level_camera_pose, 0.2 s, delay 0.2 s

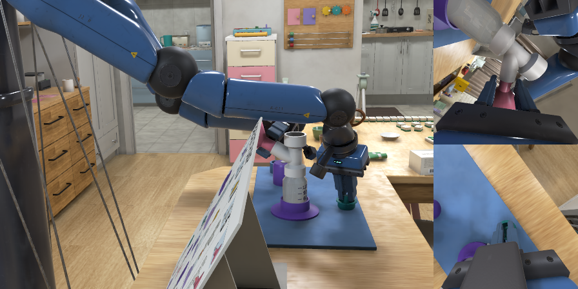R 272 393 1022, 22 91 34, 84 0 -54, 11. L 102 278 1032, -35 0 -94, 44 -88 -16, 39. Base. Camera 1255, -1 26 97, 100 3 0
R568598505522591534584500446011 L525570508465500406544412484039 B500500500

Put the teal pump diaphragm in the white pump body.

R568598505522591534584500445007 L525570508465500406544412484050
